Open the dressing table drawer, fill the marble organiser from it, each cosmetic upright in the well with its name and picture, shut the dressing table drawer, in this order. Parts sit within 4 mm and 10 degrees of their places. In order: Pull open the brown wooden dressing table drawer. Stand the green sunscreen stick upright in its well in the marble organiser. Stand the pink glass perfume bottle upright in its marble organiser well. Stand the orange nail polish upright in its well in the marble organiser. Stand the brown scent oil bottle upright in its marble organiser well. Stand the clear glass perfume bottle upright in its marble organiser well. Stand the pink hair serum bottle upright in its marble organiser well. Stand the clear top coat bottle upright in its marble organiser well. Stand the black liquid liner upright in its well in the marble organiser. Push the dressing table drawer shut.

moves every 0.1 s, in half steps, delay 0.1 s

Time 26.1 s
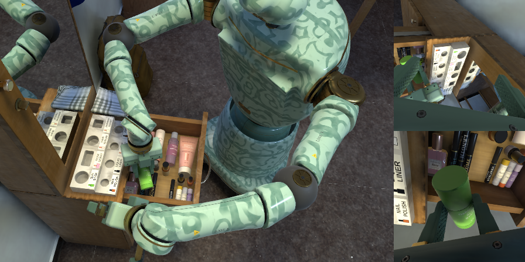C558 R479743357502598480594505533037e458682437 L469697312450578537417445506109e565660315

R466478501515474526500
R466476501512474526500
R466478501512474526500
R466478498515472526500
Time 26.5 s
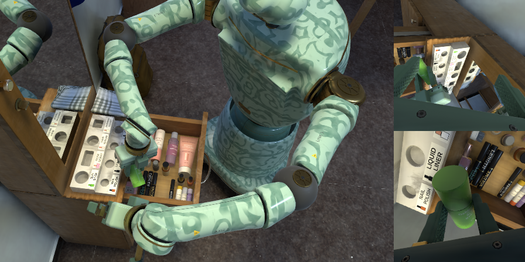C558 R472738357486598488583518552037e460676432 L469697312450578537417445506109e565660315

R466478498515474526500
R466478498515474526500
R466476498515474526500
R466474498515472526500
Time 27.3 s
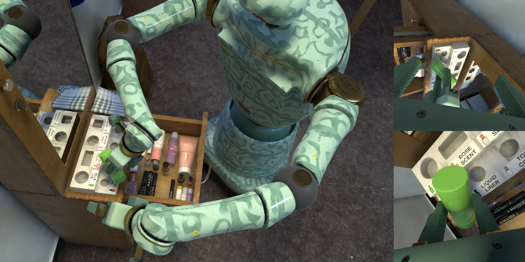C558 R457730355453588496547529584037e463670426 L469697312450578537417445506109e565660315

R466478495515472526500
R466480495515472526500
R468480497513474528500
R469482495513474528500
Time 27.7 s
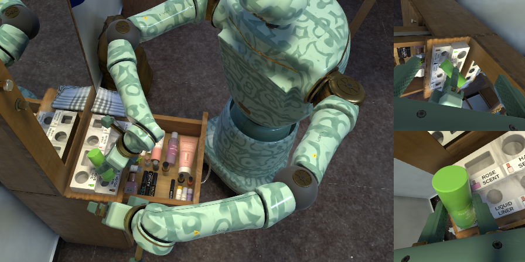C558 R450726354438579494524526594037e464668426 L469697312450578537417445506109e565660315

R466484495513472525500
R466486495513472525500
R469488495513474525500
R471490494515474526500
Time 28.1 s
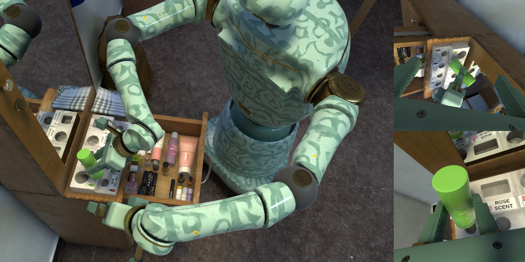C558 R443723353427567487500519598037e463668427 L469697312450578537417445506109e565660315

R470492493515472526500
R469494495513472528500
R471496494512474526500
R478508494510478520500
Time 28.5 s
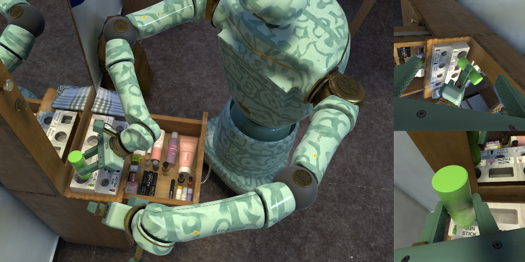C558 R436722352418553478478507597037e462669429 L469697312450578537417445506109e565660315

R485516496508484514500
R492512499
R498504501
hold
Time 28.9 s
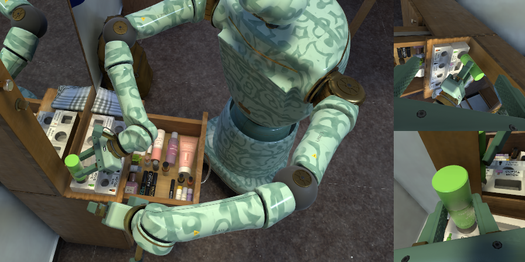C558 R433725351416548473469500595037e461671430 L469697312450578537417445506109e565660315

R501498502501500502500
hold
hold
R504506502
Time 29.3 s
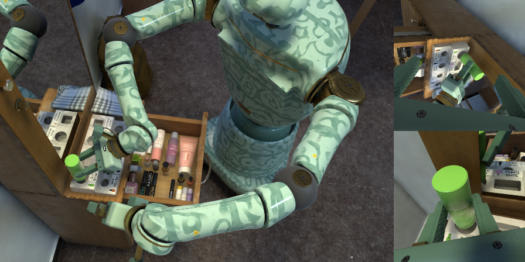C558 R433725351416547473469499595037e461671430 L469697312450578537417445506109e565660315

R506512501
R504514499e504502492
R503512500
R501512502
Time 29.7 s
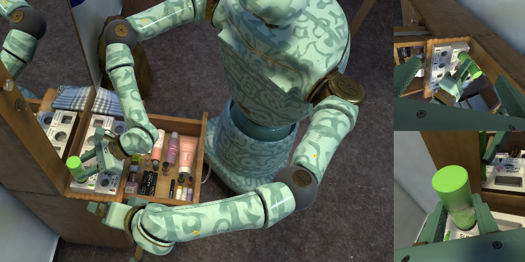C558 R434727351416547473469499595037e462672429 L469697312450578537417445506109e565660315

R501512502
R503508500
hold
hold
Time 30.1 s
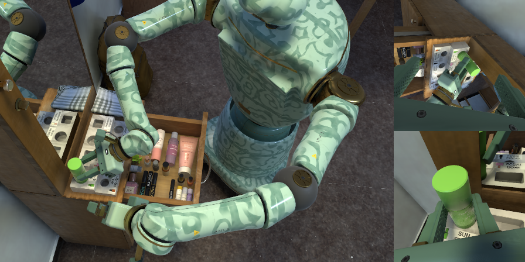C558 R434730351416547473469499595037e462673428 L469697312450578537417445506109e565660315

hold
R501508502
R501516502
R501520502
R500518500
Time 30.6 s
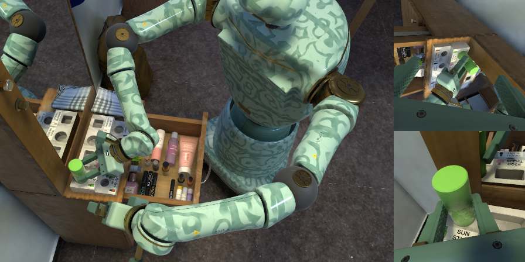C558 R434732351416547473469499595037e462674428 L469697312450578537417445506109e565660315

R501512502
R501502502500500500516
hold
hold
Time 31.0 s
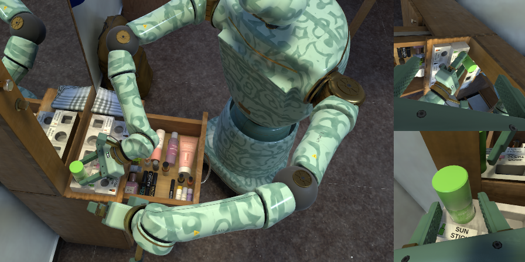C558 R434734351416547473469499595053e463676428 L469697312450578537417445506109e565660315

hold
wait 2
R526484508
R550474517499502498500
R563478521490510497500
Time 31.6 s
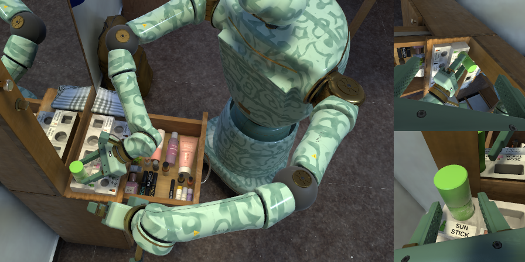C558 R437732352416548473469499595053e463675428 L469697312450578537417445506109e565660315

R560492518482522493500e512508486
R554506515476528491500e517516480
R548510514474530489474
R546514515474530489500
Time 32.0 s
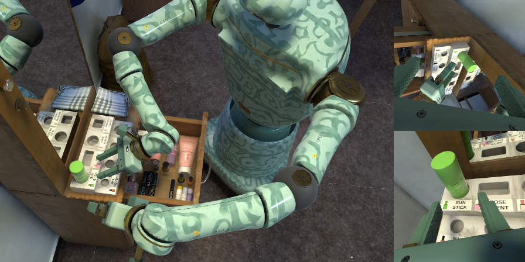C558 R449731355415549480484513598053e464676426 L469697312450578537417445506109e565660315

R545512514476530491500
R545512514476530491500
R544512515473530490500
R545514514473530490500
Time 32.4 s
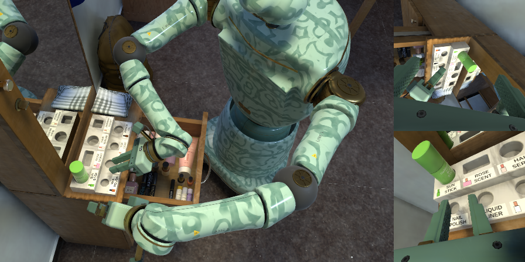C558 R458734358416552489507531595027e468681422 L469697312450578537417445506109e565660315

R545514514476530491500e521500477
R544512512476530491500
R544512512474530489500
R545512514474530489500
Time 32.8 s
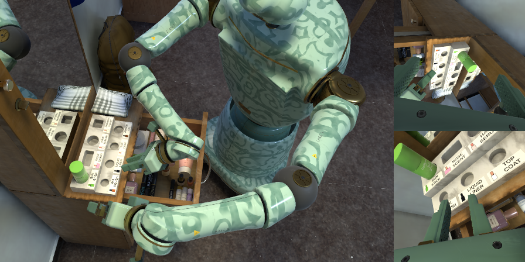C558 R467737361418557497529546584027e472682418 L469697312450578537417445506109e565660315

R545514514474530489500
R542516513473530490500
R540518513474530489500
R536520511474530489500
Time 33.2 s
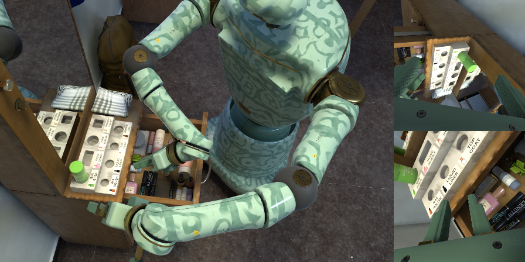C558 R476741364422563503549558565027e475680414 L469697312450578537417445506109e565660315

R529524509474528489500
R522530509474528489500
R514534509474530489500
R506538508474530489500
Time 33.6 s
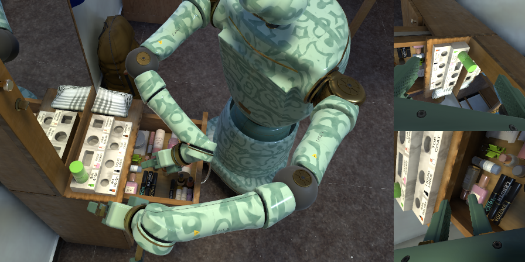C558 R482746365428569507565563542027e477681413 L469697312450578537417445506109e565660315

R498544507474530489500
R490548507476528491500
R485552506476528491500
R482556506474528489500
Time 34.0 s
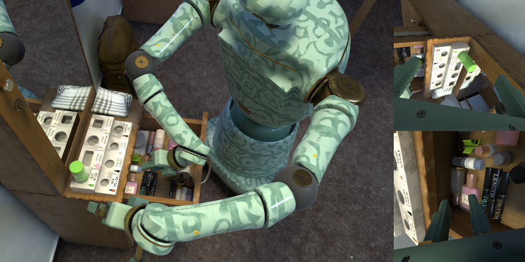C558 R481756367435576509576563515027e476686415 L469697312450578537417445506109e565660315

R479558505476528491500
R476554505481520494500
R474546505489510496500
R482526503
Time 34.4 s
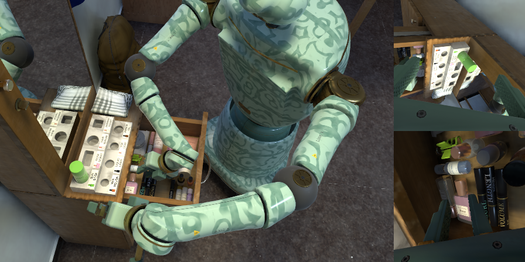C558 R476768368441580508580559492027e475694420 L469697312450578537417445506109e565660315

hold
R500498500498500501500
hold
hold
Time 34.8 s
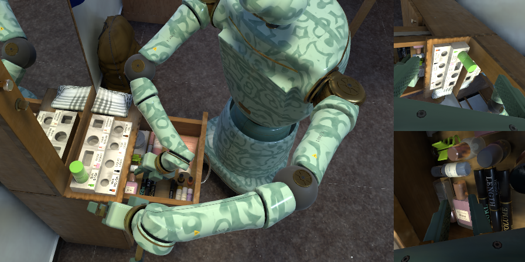C558 R474770368442581507580559491027e474696422 L469697312450578537417445506109e565660315

R493514500
R481530501
R475538503
R475534503
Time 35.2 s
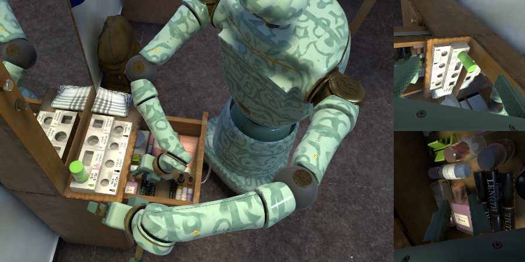C558 R472774368442581507580559491027e475698422 L469697312450578537417445506109e565660315

R480528503
R484522505
R492514503
R500506500
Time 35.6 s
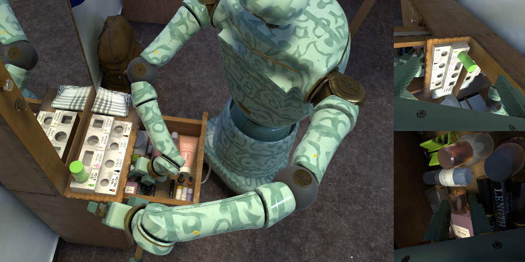C558 R468780368442581507580559491027e475702423 L469697312450578537417445506109e565660315

hold
R503504500
R503504500499500498489
hold
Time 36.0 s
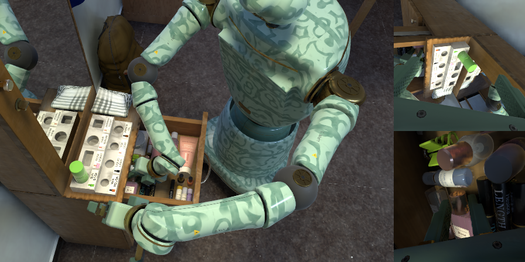C558 R468780368441581507580559491026e476702424 L469697312450578537417445506109e565660315

hold
hold
hold
hold
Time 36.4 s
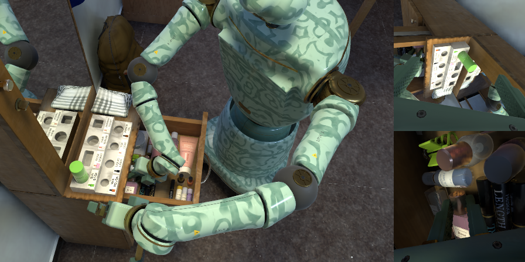C558 R468780368441581507580559491020e475702424 L469697312450578537417445506109e565660315

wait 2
R507504500
R514502499499498498500
R523502498499496498500
R526500498500494497500
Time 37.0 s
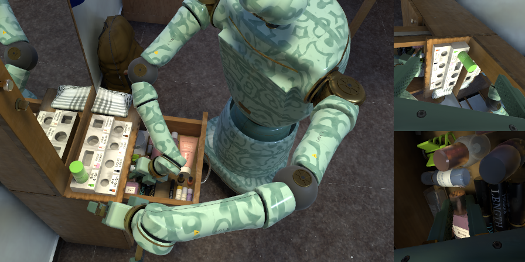C558 R469780368441581506580559491020e476702423 L469697312450578537417445506109e565660315

R523500498
R519500499500498500500
R511502502500500493500
R502504503500500483500
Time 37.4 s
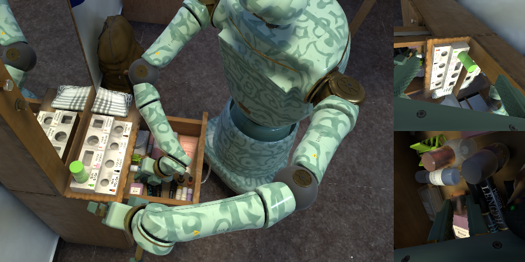C558 R473780368441581505581559493020e477702423 L469697312450578537417445506109e565660315

R497506502498500474510
R497510502497500470508
R504512502498500474500
R507508502
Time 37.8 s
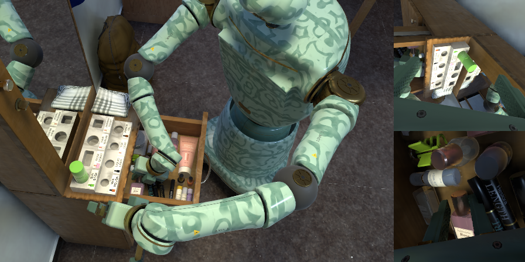C558 R472781368457590503590543493027e473701427 L469697312450578537417445506109e565660315

R507506502499500496496
hold
hold
R504502502502500499490
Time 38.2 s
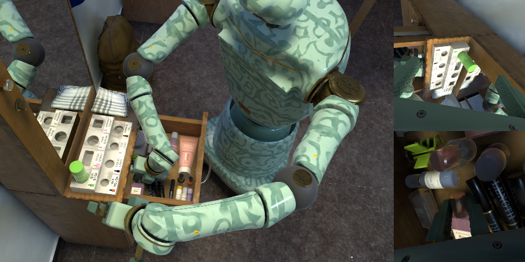C558 R472781368459591503591541492023e472702428 L469697312450578537417445506109e565660315

hold
hold
hold
R501482502
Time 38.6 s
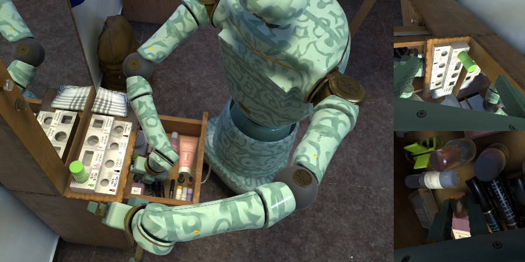C558 R473781368459591503591541492022e472702428 L469697312450578537417445506109e565660315

R504458505
R506432511504496505500
R510420520509492508500
R517424522515486514500
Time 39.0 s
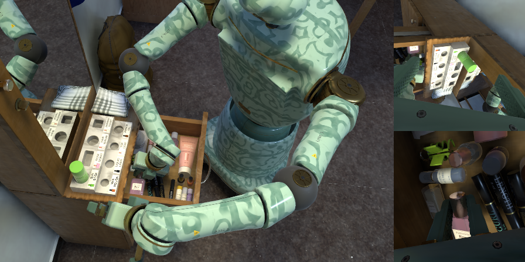C558 R474772369458591504591542495022e469698429 L469697312450578537417445506109e565660315

R520434520521482519500
R522442516525480521500
R520442513525478521500
R514444509525478521500
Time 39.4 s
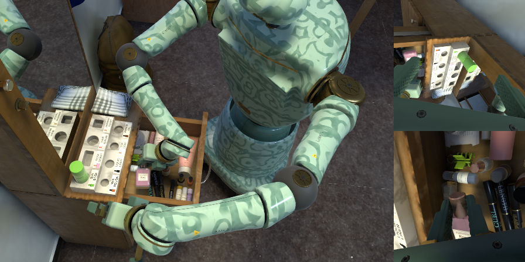C558 R477759373446584511584552514022e468689424 L469697312450578537417445506109e565660315

R509444506525478521500
R500444500525478521500
R495444496524478522500
R490444493524478522500
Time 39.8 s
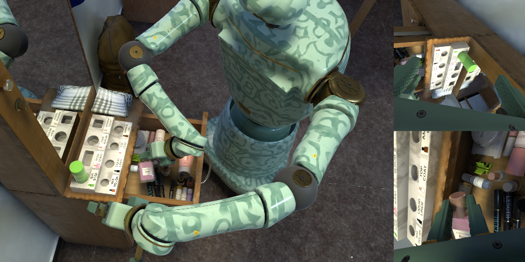C558 R478748374433573515572559537022e472679417 L469697312450578537417445506109e565660315

R487444490525480521500
R482446486525480521500
R481446484523478521500
R481446484523478521500
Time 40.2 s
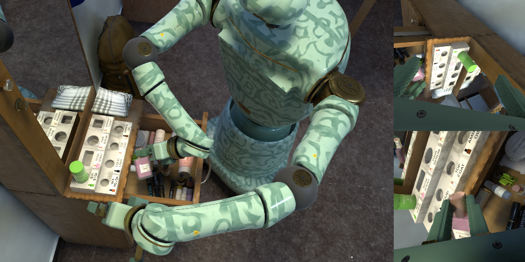C558 R475737372421559515555560558022e477671412 L469697312450578537417445506109e565660315

R481446484524478522500
R481446484524478522500
R479448485524478519500e514464492
R476452488524478519500e508470497
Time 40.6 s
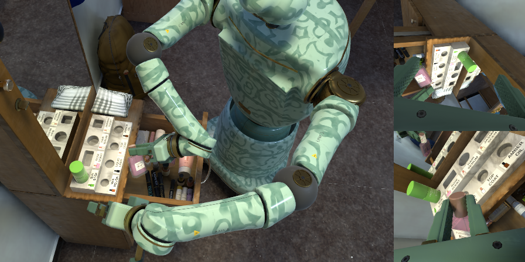C558 R471726368411544510536555575022e480664409 L469697312450578537417445506109e565660315

R473456487524478522500
R467462489524478522500e496482505
R462466493524478522500e490484510
R458472497523478521500
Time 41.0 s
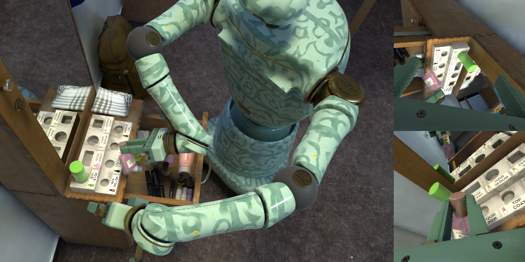C558 R464718366404529502515544588022e481659410 L469697312450578537417445506109e565660315

R452480499524480519500e458520534
R445488503524480519500e449536543
R442492506524478522500
R442494506524476522500
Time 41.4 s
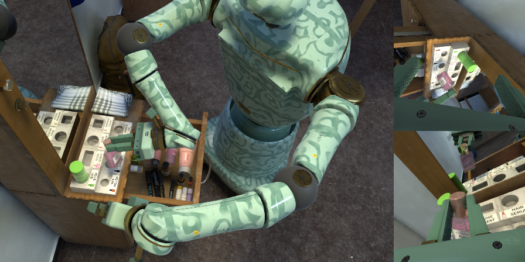C558 R453714366402516491496529596022e473662416 L469697312450578537417445506109e565659315

R441496504525478521500
R441496504524478519500
R442496503523478521500e473494537
R457508502518482517500e478506531
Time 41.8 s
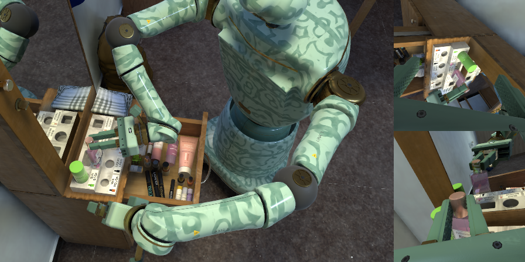C558 R441714366403504477477510597022e464667426 L469697312450578537417445506109e565660315

R470520503513488510500e484520522
R486516501506494505500e491516512
hold
hold
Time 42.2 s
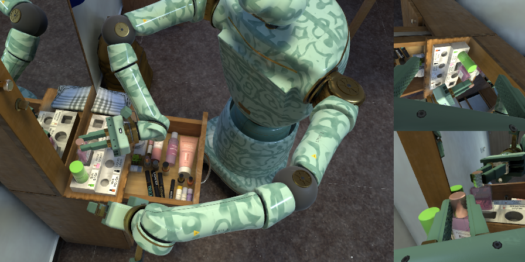C558 R435717366405500470470500595022e461669430 L469697312450578537417445506109e565660315

hold
R501498502
R501500502
R500504503
R501510504501498502500e496516508
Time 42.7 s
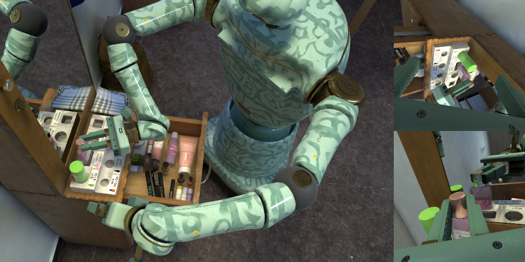C558 R435717366405500470470500595022e461669430 L469697312450578537417445506109e565660315

R501512504e494522512
R501510502e496522511
R502510499e498522507
R501510502e498520507
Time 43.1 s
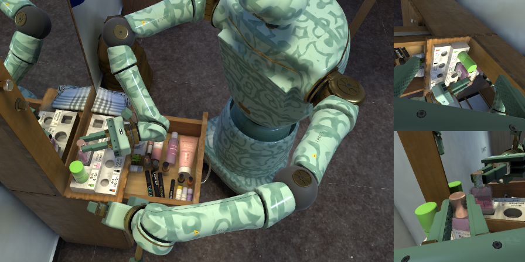C558 R435720367405500469469500595022e460673432 L469697312450578537417445506109e565660315

hold
R501500502
hold
hold
hold
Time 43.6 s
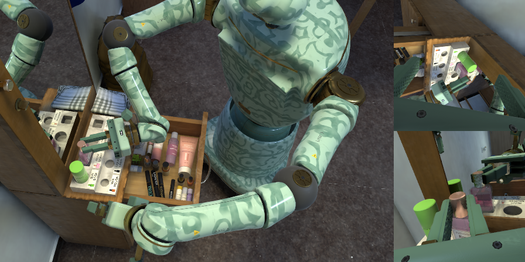C558 R435721367405500469469500595022e460675433 L469697312450578537417445506109e565660315

R501508502
R501518502e501524504
R501522502e500530507
R501518502e502526506
Re501514502
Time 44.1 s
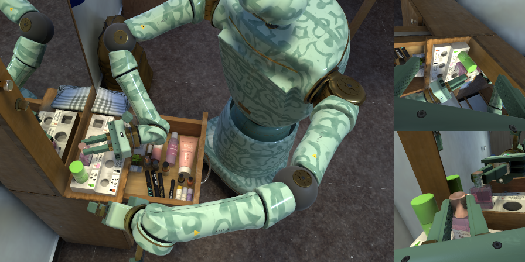C558 R435724367405500469469500595022e460679434 L469697312450578537417445506109e565660315

R503502500500500500516
hold
hold
hold
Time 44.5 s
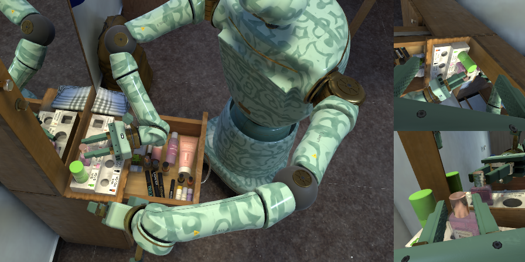C558 R435726367405500469469500595038e460681434 L469697312450578537417445506109e565660315

hold
hold
R529500509499500498540
R558506514500502497540
R580524508502506493538
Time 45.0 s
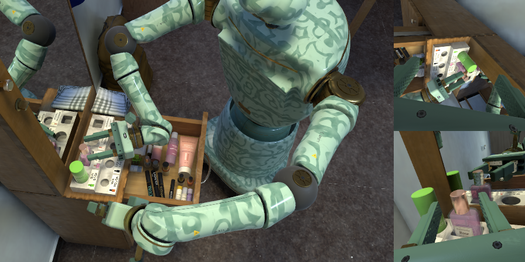C558 R439726368405500469469500595070e460682434 L469697312450578537417445506109e565660315

R589542496502512489500
R596554489504514485500
R596556486505514484500
R598554485504514485500
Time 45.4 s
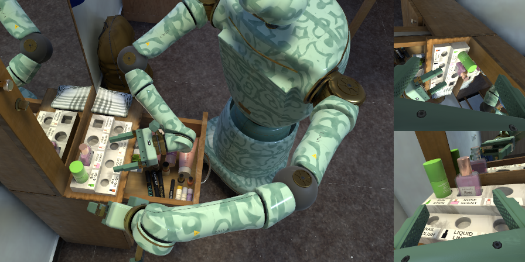C558 R457735367403510477477500597093e467700433 L469697312450578537417445506109e565660315

R594556485504516485500
R578564492506518481500e610594493
R555570494508520477500e595558487
R514574499508522474500e559524482
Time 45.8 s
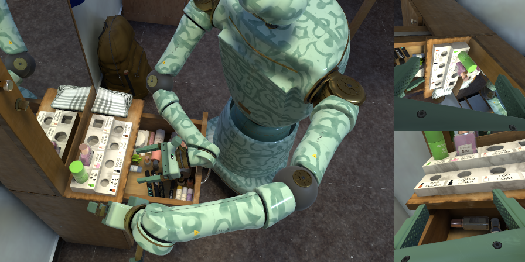C558 R475748364403524490490498599093e488723431 L469697312450578537417445506109e565660315

R477572502508524474500
R448570506508522474500
R439564508507520475500
R443550510504514482500
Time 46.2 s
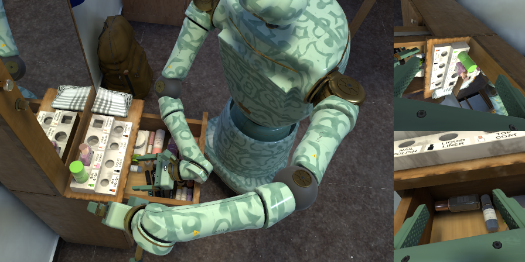C558 R469763365409541508506492600093e495724426 L469697312450578537417445506109e565660315

R455532506500508490500
R474516505
hold
hold
